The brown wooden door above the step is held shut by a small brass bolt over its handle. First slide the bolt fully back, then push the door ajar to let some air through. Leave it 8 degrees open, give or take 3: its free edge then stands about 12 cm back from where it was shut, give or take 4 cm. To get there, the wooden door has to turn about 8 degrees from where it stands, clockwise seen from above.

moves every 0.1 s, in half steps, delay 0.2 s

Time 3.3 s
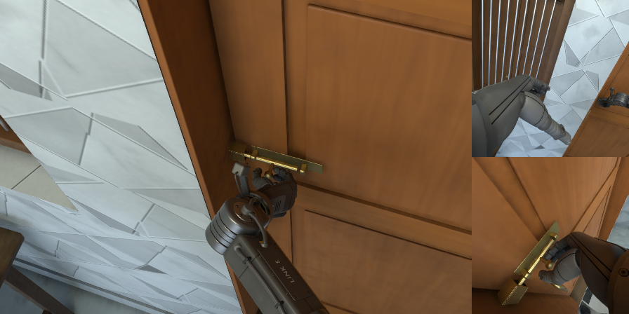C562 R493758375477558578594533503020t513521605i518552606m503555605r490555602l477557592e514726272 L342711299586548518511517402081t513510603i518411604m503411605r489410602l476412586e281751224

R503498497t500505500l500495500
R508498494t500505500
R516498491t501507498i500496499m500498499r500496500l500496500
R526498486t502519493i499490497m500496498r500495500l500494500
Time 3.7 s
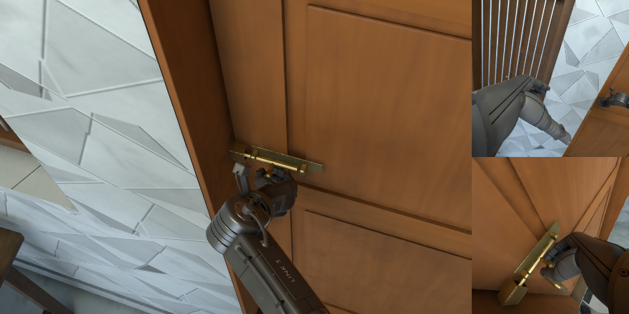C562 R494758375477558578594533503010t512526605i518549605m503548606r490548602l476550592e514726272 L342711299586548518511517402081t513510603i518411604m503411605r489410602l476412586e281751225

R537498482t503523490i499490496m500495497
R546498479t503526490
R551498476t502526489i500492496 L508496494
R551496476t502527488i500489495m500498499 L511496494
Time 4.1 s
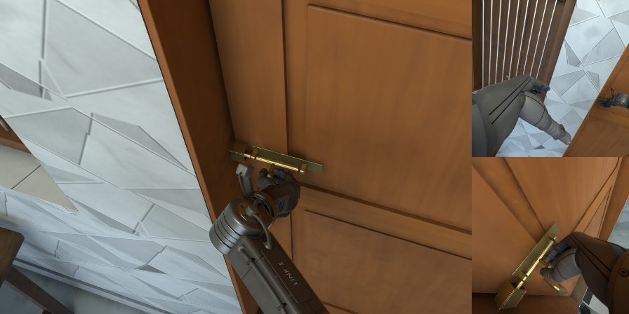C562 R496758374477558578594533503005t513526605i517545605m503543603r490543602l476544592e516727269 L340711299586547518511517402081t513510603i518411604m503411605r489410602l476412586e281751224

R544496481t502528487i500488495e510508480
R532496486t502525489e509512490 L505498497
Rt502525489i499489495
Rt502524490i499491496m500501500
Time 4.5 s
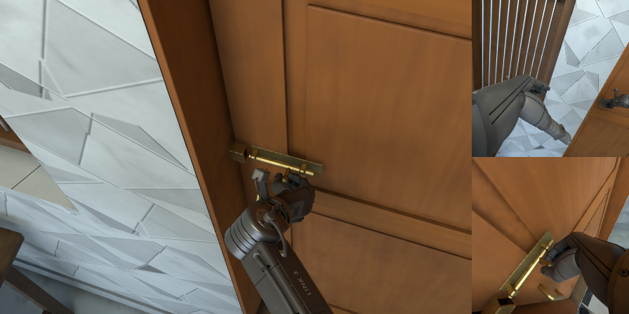C562 R501758372476558578594534504005t513526605i518545604m503541602r490543602l476544592e517728266 L341711299586547518511517402081t513510603i518411604m503411605r489410602l476412586e281751224

R523496489t502522492i500493497m500501501 L514496494
Rt502521493i500494498m500502501
Rm500501501 L511496494
R516496491t502522493i500496498
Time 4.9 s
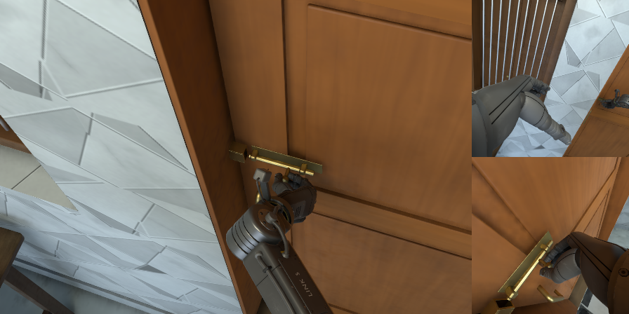C562 R502758372477558578594533503007t513523605i517544604m503542603r490543602l476544592e518729265 L341711299586547518511517402081t513510603i518411604m503411605r489410602l476412586e281751224

R510496492t501511497i500499499
R501498496t500501500i500501500
R496498496t500500499i500502501m500501500r500501500l500501500
R493498496t500500499i500503501m500502500r500502500l500502500
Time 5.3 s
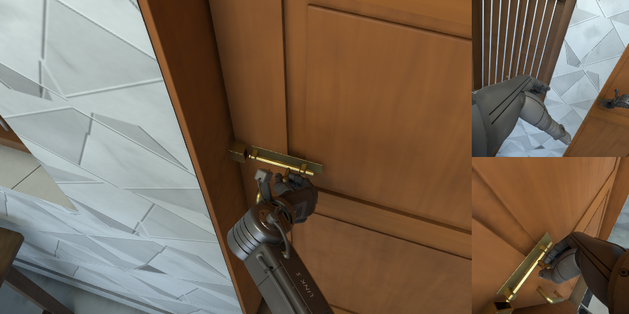C562 R502758372477558578594533503010t513521605i517543603m503543603r490543602l476544592e518729265 L341711299586547518511517402081t513510603i518411604m503411605r489410602l476412586e281751224

R492492488t500500499i500503500m500503499r500503500l500503500 L501500499
R493484478t500499500i500504500m500504500r500504500l500504500
R497468468t500496499i500511500m500511501r500509500l500513500 L496500499
R504454463t500498500i501512501m500512502r500513500l500513500
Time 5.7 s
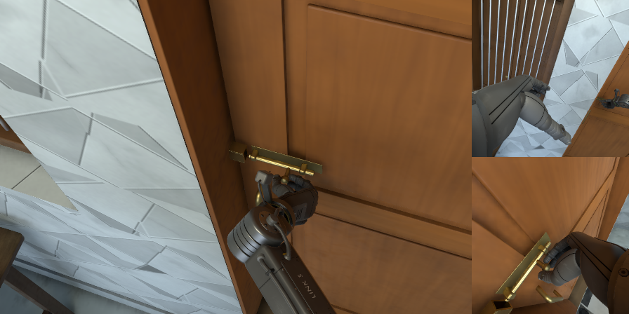C562 R502757370477558578594533503015t513518605i517547604m503546603r490546602l476547592e518728266 L342711299586548518511517402081t513510603i518411604m503411605r489410602l476412586e281751225

R515440468t500501500m500510502l500509500
R529430477i500505501r500507500l501506500e492476474
R535430497t500502500e482464484
R538438515i500501500m500501500e479464503
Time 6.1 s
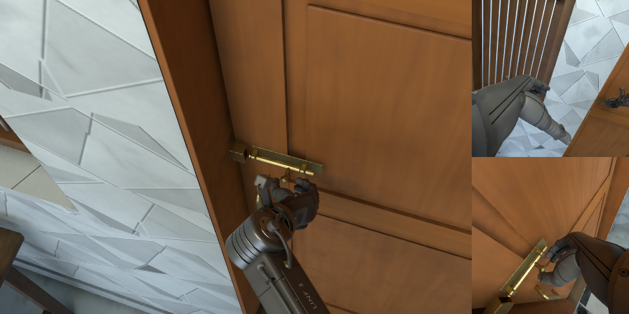C562 R503749366477558578594533503028t513518605i518558605m503559605r490559602l477560592e517726261 L342710299586548518511517402081t513510603i518411604m503411605r489410602l476412586e281751225

R533452529e483476519
R529472537e487490529
R523486537
R519494533
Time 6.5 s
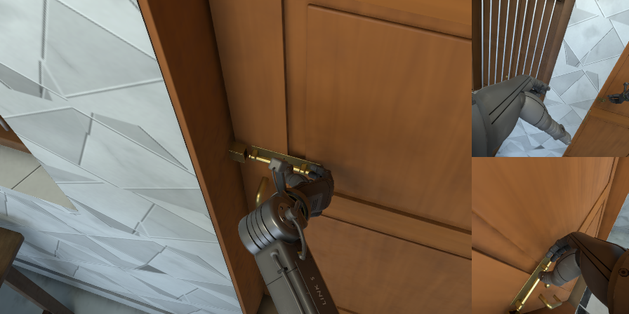C562 R509741369477558578594534503029t513518605i518559605m503559605r490560602l477562592e514721262 L342711299586548518511517402081t513510603i518411604m503411605r489410602l476412586e281751225

R514496529
R513498530
R513498533 L498500496
R515498543
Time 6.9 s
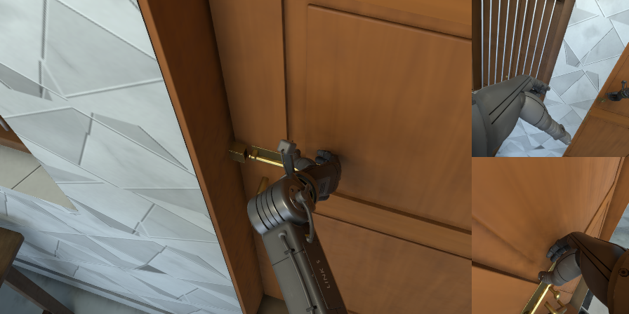C562 R511740374477558578594534503028t513518605i517558605m503559605r490560602l477562592e513722266 L342710299586548518511517402081t513510603i518411604m503411605r489410602l476412586e281751225

R518500551i501503501
R520500556
R521500554i501503501
R520500550i501503501
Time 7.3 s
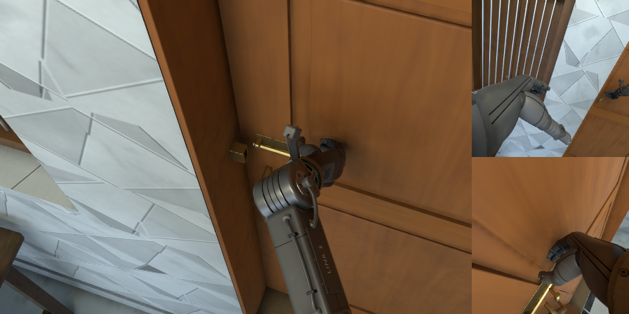C562 R514740382477558578594533503028t513518605i517558605m503559605r490560602l477562592e511722274 L342711299586547518511517402081t513510603i518411604m503411605r489410602l476412586e281751225

R521500543i501503501
R518498537
R517498532i500501500
R514496529i500499499
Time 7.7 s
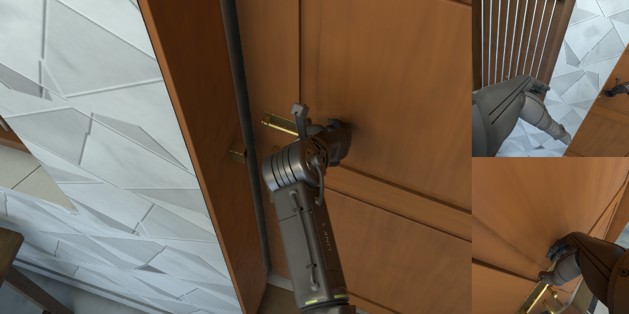C562 R517740390477559578594534503029t513518605i518561606m503559605r490560602l477562592e508723281 L342711299586548518511517402081t513510603i518411604m503411605r489410602l476412586e281751225

R513498525
R511498521i500499500
R508498515
R505498512i500501500
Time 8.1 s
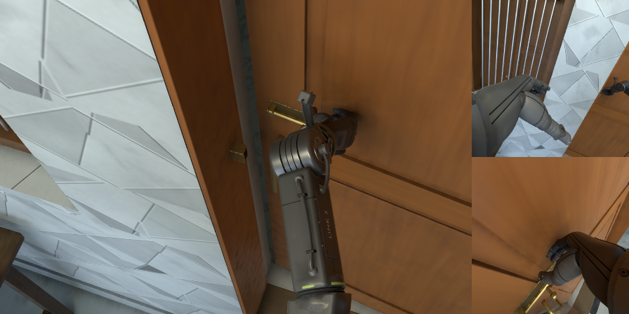C562 R519740395477558578594534503028t513518605i518559605m503559605r490560602l477562592e505723286 L342711299586548518511517402081t513510603i518411604m503411605r489410602l476412586e281751225

R505498507
hold
hold
hold
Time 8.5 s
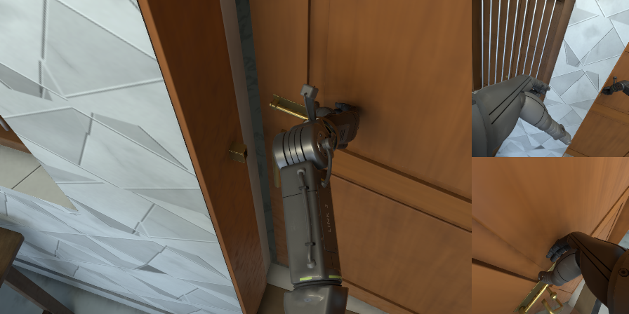C562 R520740397477558578594533503028t513518605i518559605m503559605r490560602l477562592e504723288 L342711299586548518511517402081t513510603i518411604m503411605r489410602l476412586e281751225

R498498496i499501501
hold
Ri500501500
R497496495
hold
R498496493
Ri500499500
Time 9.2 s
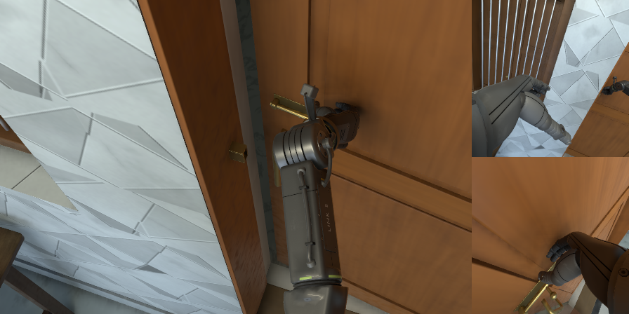C562 R520740397477558578594533503029t513518605i517560605m503559605r490560602l477562592e504723288 L342711299586548518511517402081t513510603i518411604m503411605r489410602l476412586e281751225

hold
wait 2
R492498476t500495500i500506500m500506500r500505500l500505500
R485496457t500490500i500511500m500511500r500511500l500511500
R482494430t500488500i500512500m500512500r500512500l500511500
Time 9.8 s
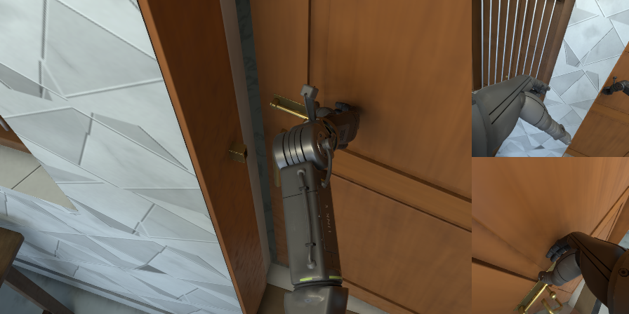C562 R520740397477558578594533503029t513518605i517559605m503560605r490560602l477562592e504723287 L342711299586548518511517402081t513510603i518411604m503411605r489410602l476412586e281751225

R478492411i500508500
R480490391l500503499
R481488381
R485486373e531490388
